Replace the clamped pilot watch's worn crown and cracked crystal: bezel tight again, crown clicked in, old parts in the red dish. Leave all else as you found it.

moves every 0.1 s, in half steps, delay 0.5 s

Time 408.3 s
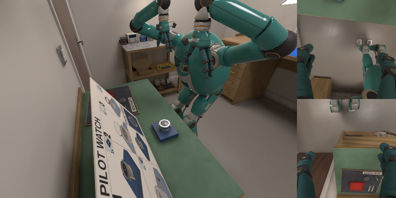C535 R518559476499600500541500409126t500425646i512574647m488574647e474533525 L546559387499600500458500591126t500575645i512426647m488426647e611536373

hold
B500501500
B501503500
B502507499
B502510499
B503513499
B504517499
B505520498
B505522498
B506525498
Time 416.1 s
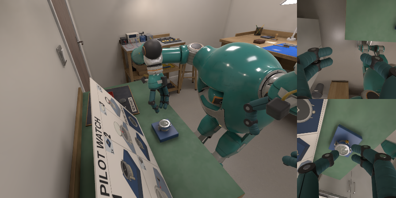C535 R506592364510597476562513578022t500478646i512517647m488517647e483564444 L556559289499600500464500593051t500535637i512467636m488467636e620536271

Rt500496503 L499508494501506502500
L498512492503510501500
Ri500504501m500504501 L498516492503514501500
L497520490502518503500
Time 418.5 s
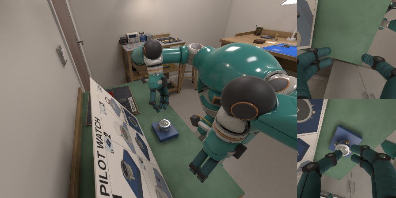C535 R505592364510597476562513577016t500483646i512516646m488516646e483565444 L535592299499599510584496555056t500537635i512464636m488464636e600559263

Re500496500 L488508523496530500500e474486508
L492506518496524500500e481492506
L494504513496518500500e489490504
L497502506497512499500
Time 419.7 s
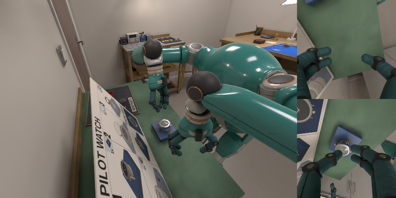C535 R506592364510597476562513577016t500483646i512516646m488516646e483564444 L527598313500600500600500496056t500537635i512464636m488464636e583555266

R499530498498502501500
R500516500
R498506501
hold
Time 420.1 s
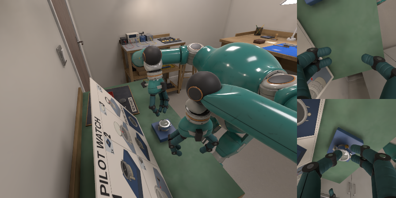C535 R505599364510597476562513577016t500483646i512516646m488516646e483567445 L527598313500600500600500496056t500537635i512464636m488464636e583555266

hold
R502510496
R503520494
R504520491
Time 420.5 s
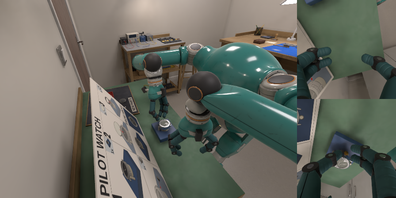C535 R505604363509597476563514577016t500483646i512516646m488516646e483571446 L527598313500600500600500496056t500537635i512464636m488464636e583555266

R502512492
R501506495
hold
R502500499500498500500t500500499
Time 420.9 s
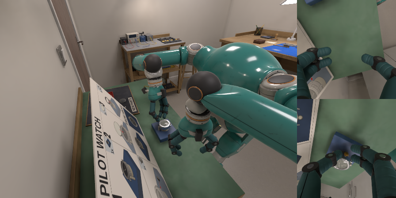C535 R505606363509597476563513577016t500483646i512516646m488516646e483572446 L527598313500600500600500496056t500537635i512464636m488464636e583555266

hold
hold
Rt500504500i500496500m500496500
hold
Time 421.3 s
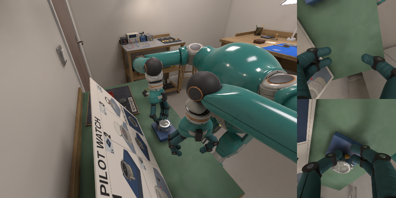C535 R505608362509597476563514577016t500483646i512516646m488516646e483574445 L527598313500600500600500496056t500537635i512464636m488464636e583555266

Ri500495500m500495500
Rt500505500i500495500m500495500
Rt500505500i500495500m500495500
Rt500505500i500495500m500495500
Rt500505500i500495500m500500499
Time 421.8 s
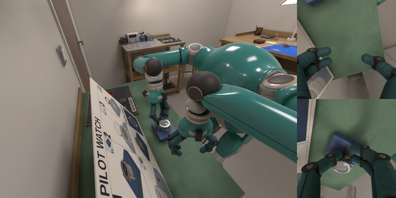C535 R505608362509597476562513577014t500484645i512515646m488515646e483574444 L527598313500600500600500496056t500537635i512464636m488464636e583555266

R500500500t500501499i500499500m500498499
Rt500508496i500495498m500493497
Rt500515492i500490495m500486495
Rt500521489i500486493m500482492
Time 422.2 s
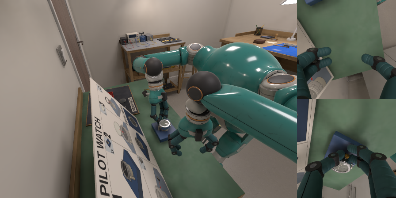C535 R505608362509597476562514577004t500489646i512509647m488510647e483574444 L527598313500600500600500496056t500537635i512464636m488464636e583555266

Ri500490494
Ri500492496m500482492
hold
hold
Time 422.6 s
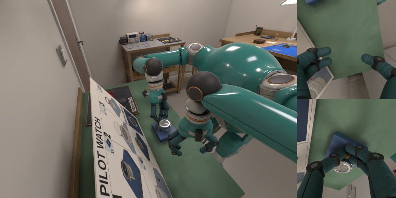C535 R505608361509597476562514577000t500490645i512505646m488510647e483574444 L527598313500600500600500496056t500537635i512464636m488464636e583555266

Rm500481491
hold
R502498503
R501498506
R499500510
R497498511
R495498512t500516492i500495497m500483492 L501500502
R495500512t500509496i500500499m500487495
R498500508t500506498i500502501m500489496
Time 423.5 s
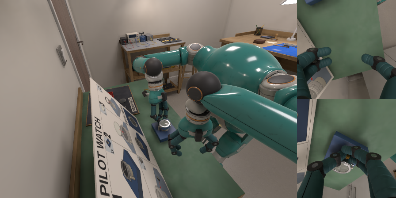C535 R505608361509597476562514577000t500492645i512499643m488509647e483574444 L527598313500600500600500496056t500537635i512464636m488464636e583555266

hold
R498500501t500507497
hold
hold
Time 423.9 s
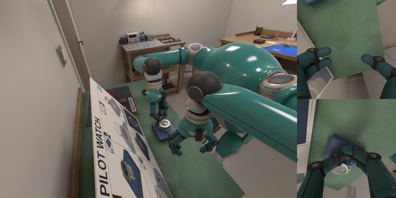C535 R505608364509597476562514577000t500493644i512499643m488510647e483574446 L527598313500600500600500496056t500537635i512464636m488464636e583555266

hold
R498484508502506499500t500506498m500490496
R492464518503512498500t500505498i500501500
R479446533505518497500t500504499i500502501m500491497
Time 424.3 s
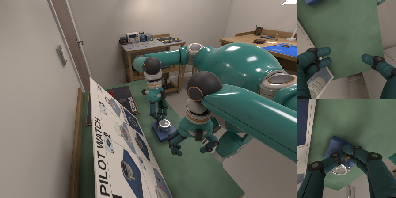C535 R504608365509597476562514577000t500492645i512501644m488510647e483574448 L527598313500600500600500496056t500537635i512464636m488464636e583555266

R466442545510524497500t500503499m500492497
R443456553511532496500i500502501
R425478559511538496500 L499500503498502501500
R417492561511540496500m500493497e503482554 L492500518498508501500
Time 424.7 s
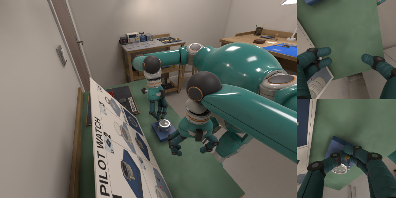C535 R504606366509597476564513576000t500492645i512501644m488510647e483573448 L527598313500600500600500496056t500537635i512464636m488464636e583555266

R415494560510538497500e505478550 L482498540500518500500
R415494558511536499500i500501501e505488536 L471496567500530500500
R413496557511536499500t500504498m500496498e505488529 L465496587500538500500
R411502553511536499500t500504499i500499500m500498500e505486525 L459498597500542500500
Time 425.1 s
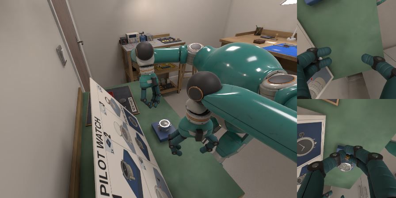C535 R494595376507598481579506561000t500491646i512503645m488510647e482566454 L527598313500600500600500496056t500537635i512464636m488464636e583555266

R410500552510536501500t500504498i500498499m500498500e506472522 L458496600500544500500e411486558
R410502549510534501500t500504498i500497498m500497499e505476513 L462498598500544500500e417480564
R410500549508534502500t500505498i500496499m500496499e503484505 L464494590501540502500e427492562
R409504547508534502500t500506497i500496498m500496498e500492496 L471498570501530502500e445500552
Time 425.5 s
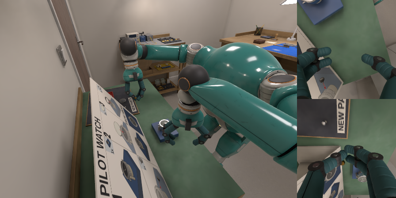C535 R476594389505599486593500537000t500493645i512504646m488504645e483563465 L522597324500600500598500479056t500537635i512464636m488464636e574556269

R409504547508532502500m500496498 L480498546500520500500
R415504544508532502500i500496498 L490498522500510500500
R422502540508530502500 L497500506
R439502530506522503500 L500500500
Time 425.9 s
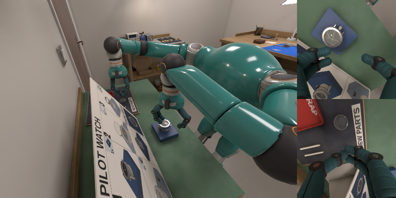C535 R456594400503600492599498511000t500495644i512504645m488504645e484558469 L513597345500600499586500449056t500537635i512464636m488464636e554555282

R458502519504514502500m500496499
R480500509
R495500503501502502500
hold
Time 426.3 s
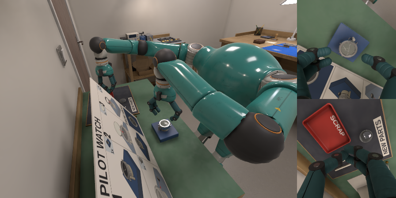C535 R437595411501600497599499486000t500495644i512503645m488503645e484557466 L509596354500600499579499438056t500537635i512464636m488464636e545555290

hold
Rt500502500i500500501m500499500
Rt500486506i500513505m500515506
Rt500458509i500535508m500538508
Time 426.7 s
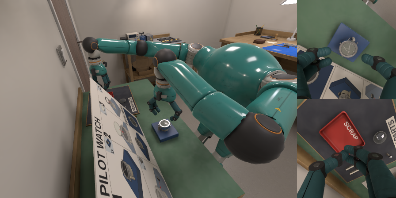C535 R429595415500600500597499477000t500495644i512503645m488503645e483556462 L509596354500600499579500438056t500537635i512464636m488464636e545555290

Rt500442503i500558503m500556503
Rt500448497i500552498m500550498
Rt500468494i500539494
Rt500483495i500522494m500522494
Rt500491497m500513496
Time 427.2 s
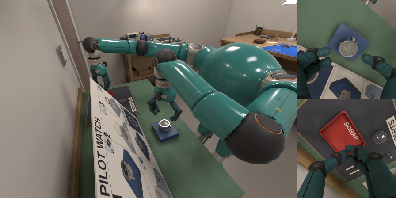C535 R430595415500600500597500477003t500489647i512509648m488510649e483556462 L509596354500600499579500438056t500537635i512464636m488464636e545555290

Rt500494498
hold
Rt500497499
R503500498t500507500i500494500m500494500
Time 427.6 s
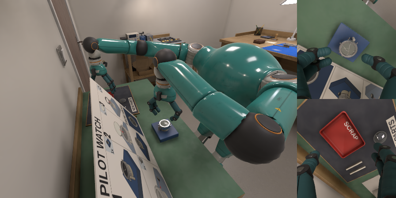C535 R430595415500600500597500477116t500432648i512566649m488563650e483556462 L509596354500600499579500438056t500537635i512464636m488464636e545555290

R516500488499496498500t500513500i500488500m500488500
R534500478496494498500i500488500m500488500
R556500468494490497500t500510500i500489500m500489500
R571500459493486495500t500507500i500489500m500489500
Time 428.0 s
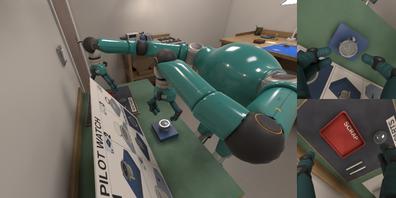C535 R430595415500600500597500477126t500425645i512574646m488574647e483556462 L509596354500600499579500438056t500537635i512464636m488464636e545555290

R578502455492484493500t500506500i500488500m500489500e504504519
R581504452490484494500t500505500i500488500m500489500
R579512448490484494500t500506499i500488497m500489498
R577524445490484494500t500507500i500488493m500489494
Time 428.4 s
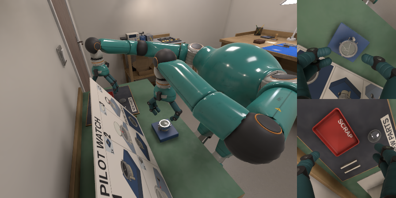C535 R435595411501600498598499480108t500437646i512562647m488562647e483557463 L509596354500600500579500438056t500537635i512464636m488464636e545555290

R571528443490484494500t500508500i500488487m500488489
R568532445490484494500t500509498i500488486m500488485
R562534448490484494500t500509495i500489491m500489489
R554532453491486496500t500509492i500490496m500490494e497520486
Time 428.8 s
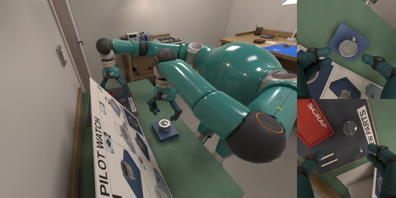C535 R452596401505600492600495492088t500444646i512548647m488549647e484558467 L509596354500600499579500438056t500537635i512464636m488464636e545554290

R540526466494490497500t500510488i500490499m500490498
R525516479496494498500t500512488i500494499m500489499
R512506489t500510492i500494500m500495500
Rt500507496i500495500m500495500
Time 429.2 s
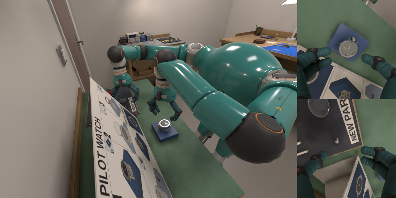C535 R467602389509599486600491505061t500454645i512532633m488533634e483564466 L509596354500600499579500438056t500537635i512464636m488464636e545555290

Rt500506499
Rt500505500
R500504500t500508500
R506516494t500506500
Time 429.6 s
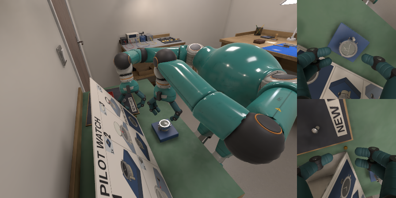C535 R475607382512598483599490511037t500468632i512522631m488521630e483567463 L509596354500600500579500438056t500537635i512464636m488464636e545555290

R510530490t500502500
R511536487t500500499i500498499m500498499
R511534487t500499500i500500499m500499500
R507528489t500502500m500501500
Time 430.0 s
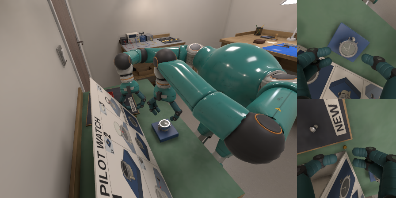C535 R475607382512598483599489511026t500475629i512518631m488518631e483567462 L509596354500600499579500438056t500537635i512464636m488464636e545555290

R503522494i500501500m500501500
R502518496
R502514499498500501500
R500512500
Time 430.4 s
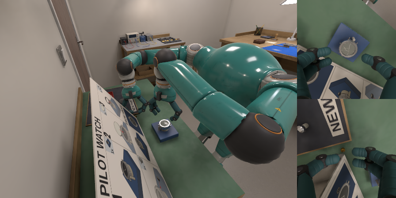C535 R477613380512598483599489511022t500479629i512517631m488517630e483570461 L509596354500600499579500438056t500537635i512464636m488464636e545555290

R500508500
R500506500
hold
hold
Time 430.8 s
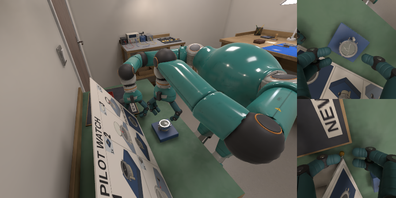C535 R478618378512598483599489512020t500481629i512518630m488518630e483573460 L509596354500600499579500438056t500537635i512464636m488464636e545555290

R503502501t500499502
R503500501i500500501
R505500501
R508500502
R512502505502500499500
R514502504505500501500
R516502504507498505500
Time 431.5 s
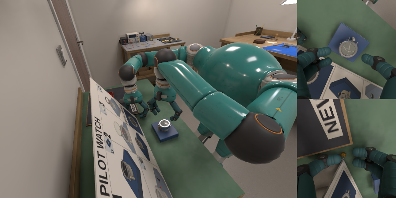C535 R478619378512598482599490511020t500481629i512518630m488518630e483574461 L509596354500600499579500438056t500537635i512464636m488464636e545555290

R516504504508498507500
R516504504510498506500
R516504504511496507500
R516504504511496507500
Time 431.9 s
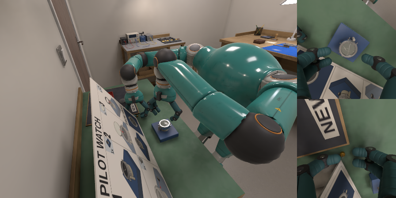C535 R479619379512598483599490512020t500481630i512518631m488518630e483574461 L509596354500600500579500438056t500537635i512464636m488464636e545555290

R516504504511498507500
R514504504510498506500i500501500
R512504505509498504500
R511504503506498503500
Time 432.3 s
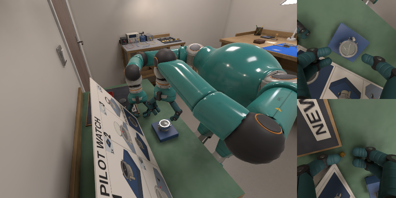C535 R483619380507599489599494512020t500481630i512518631m488518630e483573459 L509596354500600499579500438056t500537635i512464636m488464636e545555290

hold
hold
hold
R500502500
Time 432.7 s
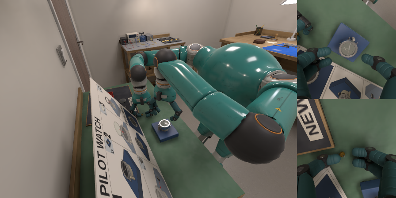C535 R485619381502600497599499514020t500481630i512517631m488518630e482571456 L509596354500600499579500438056t500537635i512464636m488464636e545555290

R497502499
R492500502500494500500
R489500504500486500500
R489500509500480500500e500492509
R491500512500478500500
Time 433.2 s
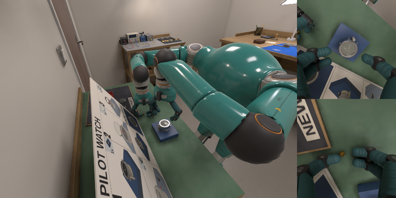C535 R487619381500600499599500515020t500481630i512518631m488518630e482571455 L509596354500600499579500438056t500537635i512464636m488464636e545555290

R494500513500482500500
R496500509500488500500t500500499
hold
hold
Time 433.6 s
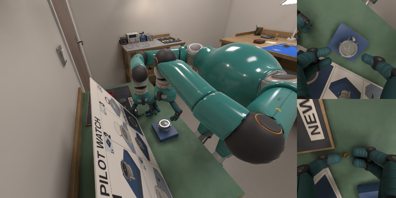C535 R485619382500600500598500522020t500481630i512518631m488518630e482571455 L509596354500600499579500438056t500537635i512464636m488464636e545555290

hold
R503502501t500505500i500495500m500495500
hold
R503502501i500495500
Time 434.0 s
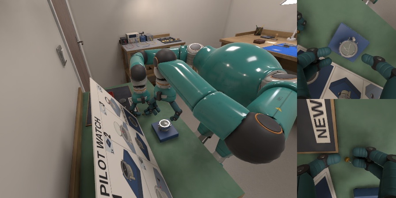C535 R484619384500600500594500533020t500481630i512518631m488518630e482569458 L509596354500600499579500438056t500537635i512464636m488464636e545555290

Rt500503500i500495500m500495500
Rt500503500i500495500m500495500
Ri500495500
Rt500503500i500495500m500495500
Rt500504500i500495500m500498500
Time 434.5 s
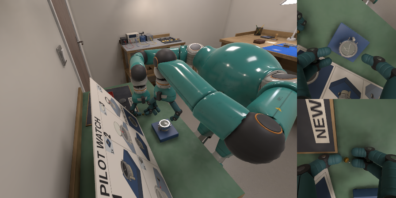C535 R484619384500600500594500533014t500484629i512515631m488515630e482570458 L509596354500600499579500438056t500537635i512464636m488464636e545555290

Rt500499500i500498500m500500501
Rt500501499i500500499m500499499
Rm500498498
Rt500503499i500499500m500497499
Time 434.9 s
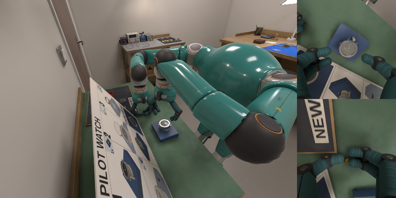C535 R484619384500600500594500533005t500487629i512510630m488510630e482570458 L509596354500600499579500438056t500537635i512464636m488464636e545555290

R500500500i500499500
hold
Rm500497499
Ri500499500
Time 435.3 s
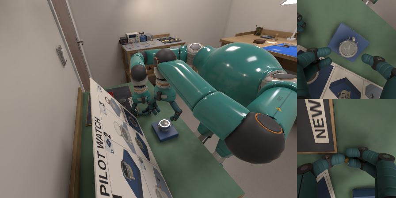C535 R484619384500600500594500533003t500488629i512506630m488509631e482570458 L509596354500600499579500438056t500537635i512464636m488464636e545555290

hold
hold
hold
R500500500
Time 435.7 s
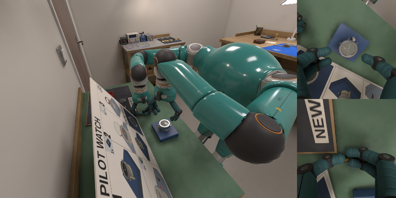C535 R484619384500600500594500533001t500489629i512506630m488509631e482570458 L509596354500600499579500438056t500537635i512464636m488464636e545555290

R500498500
R500496500
R500494500
R500490500
R501482502
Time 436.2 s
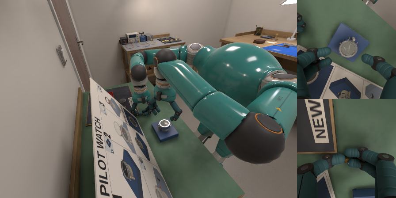C535 R484619384500600500594500533001t500489629i512505630m488509631e482570458 L509596354500600499579500438056t500537635i512464636m488464636e545555290

R501474506
R501470506
R503472505
R502484503
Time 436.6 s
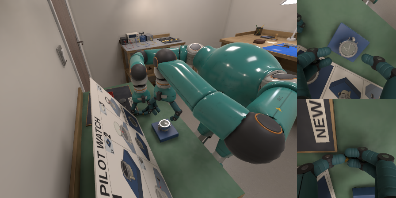C535 R484618384500600500594500533000t500489629i512505630m488508631e482569458 L509596354500600499579500438056t500537635i512464636m488464636e545555290

hold
hold
R500480500500502500500
R498456501500504500500
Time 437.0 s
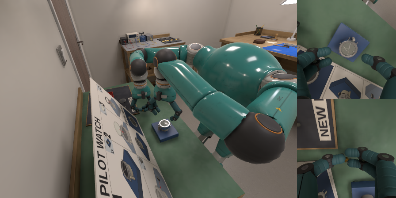C535 R485613385500600500594500533000t500489629i512505630m488508631e482567459 L509596354500600499579500438056t500537635i512464636m488464636e545555290

R489434504500510500500e502460499
R476424511502516499500e506436506
R449440527502526499500e508442523
R423466542500532500500
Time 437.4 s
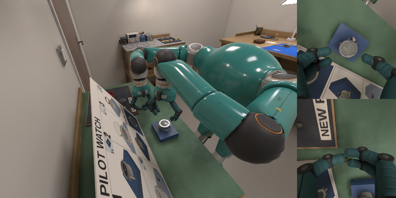C535 R485611386500600500594500533000t500489629i512505630m488508631e482566459 L509596354500600499579500438056t500537635i512464636m488464636e545555290

R409488550500532500500 L501500495
R405494552501530502500 L502498492
R406498549501524502500 L502498492
R408502548501522502500
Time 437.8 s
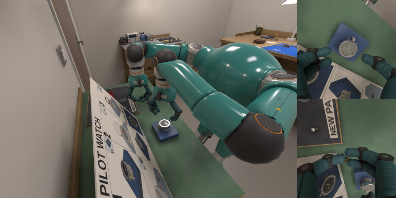C535 R481597388500600500597500524000t500489629i512505630m488508631e483557459 L509596354500600499579500438056t500537635i512464636m488464636e545555290

R408504548501520502500
R407504551501520502500 L500500500500498500500
R410504549501518502500
R421504543501516502500
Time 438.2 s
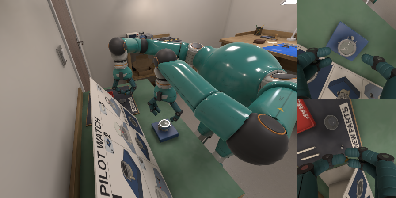C535 R462594398500600500600500501000t500489629i512505630m488508631e484554466 L510596353500600500579500438056t500537635i512464636m488464636e546555290

R439504530501514502500
R457502522501510502500
R478500510
hold
